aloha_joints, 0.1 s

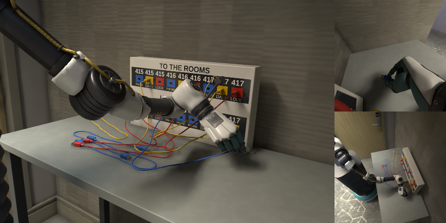R joints 18 40 52 -12 -80 150, 350 -736 912, 32 -52 -79, -87 -50 -2, 2, tips 15 35 124, 16 59 125, 7 44 69, -10 40 61, -21 39 55. Torso joints 438. Base. Camera -435 -649 1219, 95 16 -26, 18 -98 3
[0.322, 0.697, 0.906, -0.215, -1.396, 2.619, 0.02, 0.015, 0.035, 0.124, 0.016, 0.059, 0.125, 0.007, 0.044, 0.069, -0.010, 0.040, 0.061, -0.021, 0.039, 0.055, 0.438, 0.000, 0.000, 0.000]

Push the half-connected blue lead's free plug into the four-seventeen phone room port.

[0.185, 0.833, 1.158, -0.062, -1.484, 2.695, 0.00, 0.017, 0.052, 0.117, 0.019, 0.042, 0.118, 0.007, 0.044, 0.067, -0.010, 0.041, 0.059, -0.021, 0.039, 0.054, 0.438, 0.000, 0.000, 0.000]
